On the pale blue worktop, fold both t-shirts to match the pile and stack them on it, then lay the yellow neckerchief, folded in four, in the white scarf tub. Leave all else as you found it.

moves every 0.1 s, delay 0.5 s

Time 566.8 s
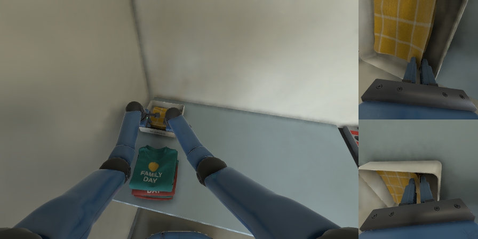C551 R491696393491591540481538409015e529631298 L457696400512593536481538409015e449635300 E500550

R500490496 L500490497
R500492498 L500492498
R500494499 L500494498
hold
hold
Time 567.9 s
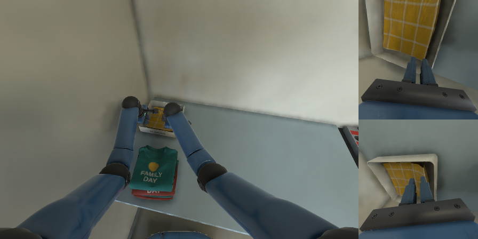C551 R490685390491591540482537409015e530634295 L456686397512593536481538409015e449638297 E500550

R506512507500502497500 L501511508
R503512504500501497500 L500512504501500501500
R502514501499501498500 L500514501
R500514497500501499500 L500514497
R499513495 L499513495
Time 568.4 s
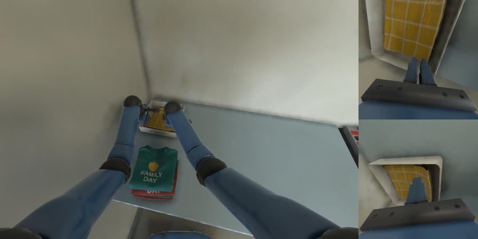C551 R492688394494592539482537409000e529630299 L457688401512593536482537409005e449634300 E500550

R499512494 L499512494
R499510494 L499510495
R499508495 L499508496
R499505498 L499505497
R500502499
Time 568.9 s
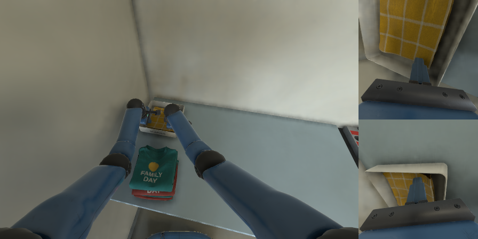C551 R494695396499592538481537409000e528626302 L457695403510593536481538409000e450632303 E500550

hold
hold
hold
hold
R501493502 L500493501
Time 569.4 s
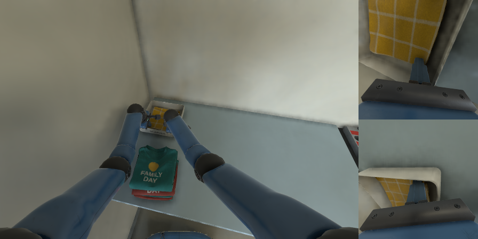C551 R493701393499592539481538409000e527628300 L456701401511593536481538409000e449634301 E500550

R501485504 L501485503
R501476505 L501476504
R501471504500500500510 L501470505
R501469503500500500507 L501470506501500500500
R501468501500500500512 L502473506503500501500
R504468499 L502476508504499501500
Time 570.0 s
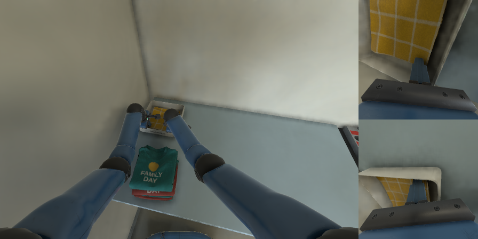C551 R493697394499592538481538409000e528628300 L457698402510593536481538409000e450634301 E500550

R507469497499500500520 L502478510505499501500
R511471495 L502479511506500501500
R514472494500500500524 L503482511506500501500
R517474492 L503484512506499501500
R519476491500500499507 L503486512506499501500
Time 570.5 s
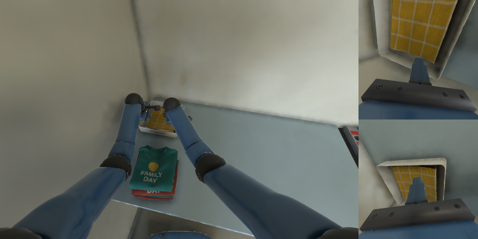C551 R494682395499592539481538409000e528628300 L457684404510592539481540410000e450633302 E500550

R521478490 L503487512506500501500
R522480489500500500506 L503488512506500501500
R523482487 L504490512505499501500
R523483487500500500506 L504491513504499501500
R524484486 L504493513505500500500
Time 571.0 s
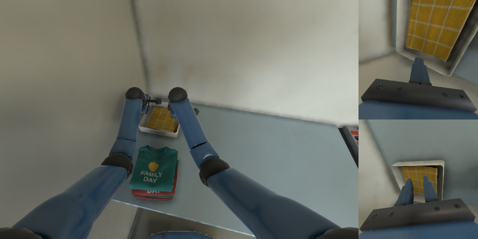C551 R503665391499592538481537409034e532633298 L459673412507586550482550416000e451632303 E500550

R524485486500500500505 L504494512505500500500
R525487485 L504495512504499501500
R525488485499500500504 L504495513504499501500
R523491486 L503497511504500501500
R520492487 L503498510503500501500
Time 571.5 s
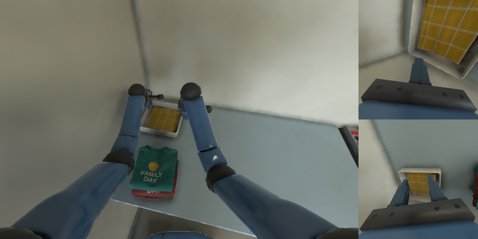C551 R514656385499592539481538409046e537636295 L460668418505582557481557420000e452630305 E500550

R515495490500500499500 L502499507502500500500
R510496493 L501499505502500500500
hold
R501499499
hold
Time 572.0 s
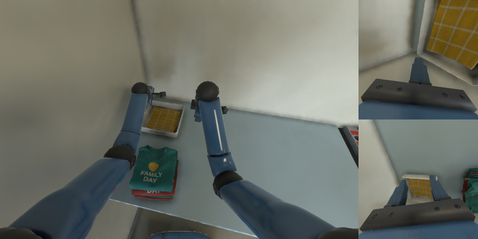C551 R527650377498592538481537409055e543640291 L462666425504577563481563425000e454627308 E500550

hold
R500501500
R500504500e500504500 L500504500e500504500
R500511499e500512500 L500511500e500511500
R500519499e500519499 L500519500e500518500
R500524500e501522498 L500524500e500521500
R500525501e501522498 L500525500e500521500
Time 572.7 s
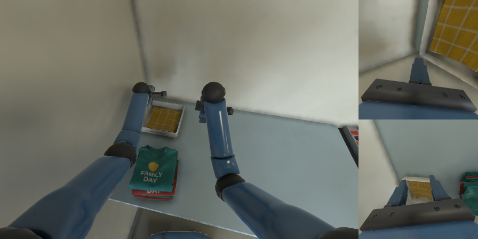C551 R531648375499592538482537409055e545642290 L463666427504576565481564426000e454625309 E500550

R500522500e500521499 L500522500e500520500
R500519499e500520500 L500518499e500520500
R500517500e500519501 L500517499e500520500
R500518500e500519501 L500518500e500520500
R500518500e500520501 L500519500e500520501
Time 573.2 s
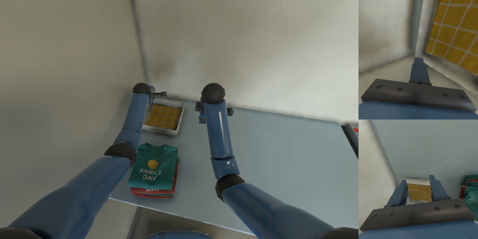C551 R531650375499592538482537409055e545644289 L463668427504576565481564426000e454627309 E500550

R500515500e500519502 L500515500e500520500
R500507500e499512503 L500507500e500513500
hold
hold
hold
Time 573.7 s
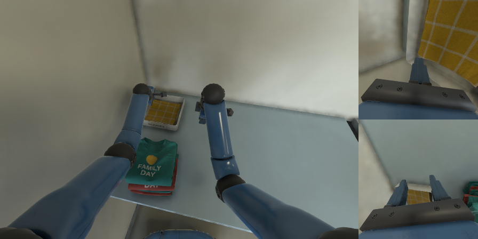C551 R531650375499592538482537409055e545642289 L463668427504576565481564426000e454625309 E500550

hold
R500501500 L501503501
L501506504
L501507506
L501508507
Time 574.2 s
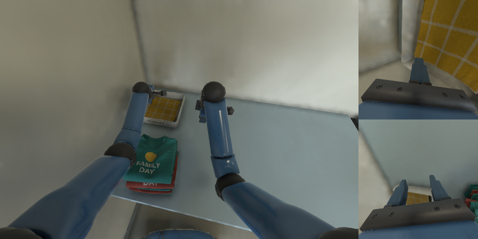C551 R531648375499592538482537409055e545642290 L463666427504576565481564426000e454625309 E500550

L501510507
L501510507500499500500
L502510506
L502509506
L501508506
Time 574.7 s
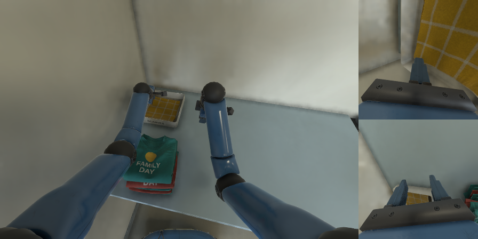C551 R531648375499592538482537409055e545642290 L463669429504576565481564426000e455622311 E500550

L501507505
L501505504
L501504502
hold
hold
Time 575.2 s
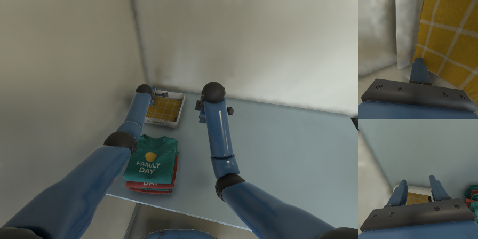C551 R531648375499592538482537409055e545642290 L464674433503576565482564426000e455615317 E500550

hold
hold
R500498500 L500500500
R500494500e500494500 L500495500e500490502
R500487500e500487499 L500488500e500483502
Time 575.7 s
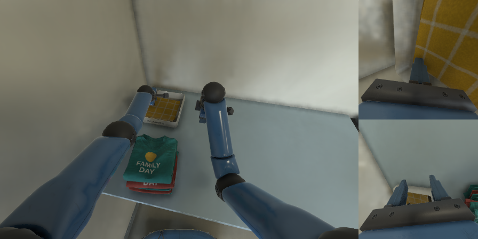C551 R531648375499592538482537409055e545642290 L464676434503576565482564426000e456610320 E500550

R500481500e500481499 L500480500e500480501
R500477499e500479501 L500475499e500482498
R500472499e499477503 L500471499e499485497
R500475499e500478502 L500475499e500483498
R500479500e500479500 L500480499e500479500
R500479500e500479500 L500479500e500478501
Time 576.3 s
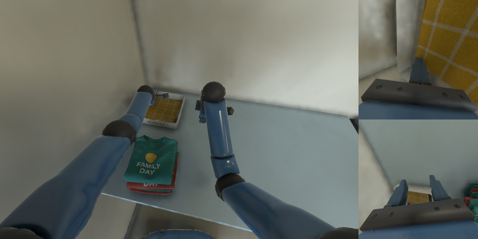C551 R531648375499592538482537409055e545640290 L464677434503576565482564425000e456608319 E500550

R500479500e500479500 L500478500e500478501
R500478500e500479500 L500478500e500479500
R500479500e500480500 L500479499e500479500
R500479500e500479500 L500479499e500478500
R500479499e500479499 L500479500e500477501
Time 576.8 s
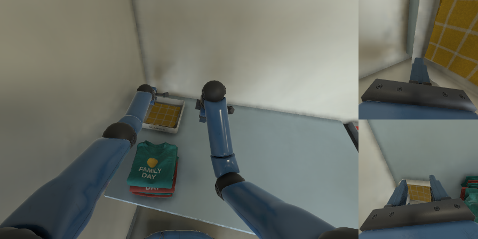C551 R531647375499592538482537409055e545640291 L464675434503576565482564425000e456610319 E500550

R500479499e500479500 L500478500e500478501
R500480500e500480499 L500480500e500478501
R500484500e501481498 L500485499e500475503
R500490500e501487497 L500490499e500479503
Le500492502
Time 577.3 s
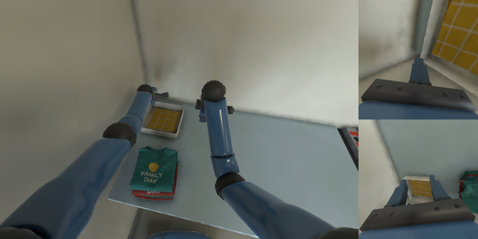C551 R531647375499592538482537409055e545641291 L464675434503576565482564426000e456611319 E500550

hold
hold
hold
hold
R502498496501500500504 L500494494499500500510
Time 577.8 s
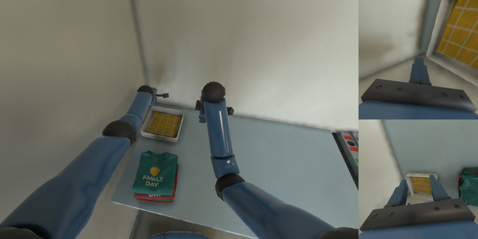C551 R531648375499592538482537409055e545642290 L464677434503576565482564426000e456609320 E500550

R504498494 L500489487499500500509
R506498492502501500510 L501487480499501500522
R508496490503501499500 L501482475499501499500
R510496489503500499508 L501479470499500499536
R511497487504500499500 L500477467499500500500
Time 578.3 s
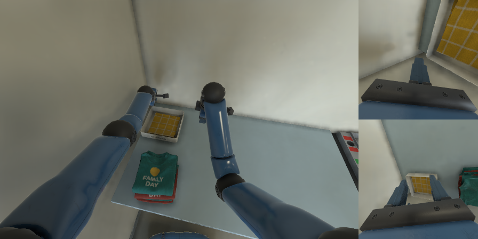C551 R531648375499592538482538409055e545642289 L464676434503576565482564425000e456612318 E500550

R512497486504501499505 L501476465498500500527
R512496486504501499500 L501475464498500499500
R512496487504501499506 L501474464498500499515
R512496487504500499500 L500475464497501500500
R511496486504500499506 L500475464497501500515
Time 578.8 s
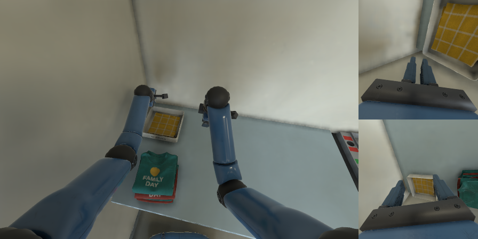C551 R535647370500590543482542411071e548646284 L465667421504577563482563424030e455632303 E500550

R511496486503501499500 L501475465498500499500
R512496486503501499504 L501475465498500499511
R511497488504501499500 L500477468
R509498489 L500480473498500500505
R506497492502500499500 L501486480
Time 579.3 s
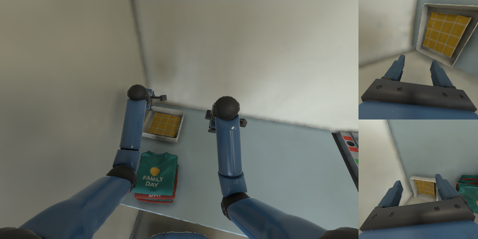C551 R542645362502587550481550415088e550650275 L465653401506580560481560422071e454641292 E500550

R504498495 L501490487498500499500
R502499498501500500500 L500495494
R501500500
L500500500
hold
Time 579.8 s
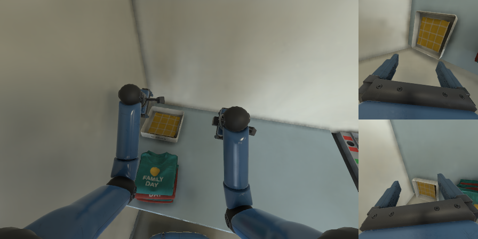C551 R547644356504584555481554418092e552653270 L465642385506581558482558421094e454644288 E500550

hold
hold
hold
hold
hold
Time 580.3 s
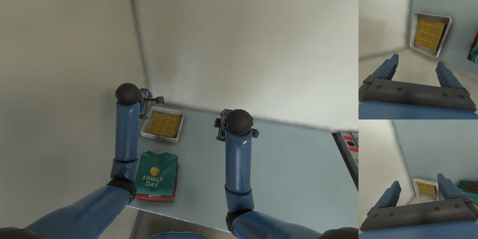C551 R548643355505583556481556419092e553653268 L465639381507582557482557420094e454644288 E500550

hold
hold
hold
hold
hold
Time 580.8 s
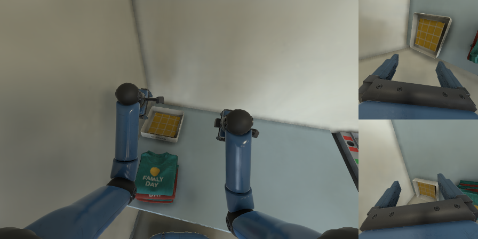C551 R548643355505583556481556419092e553653268 L465639381507582557482557420094e454644288 E500550

done
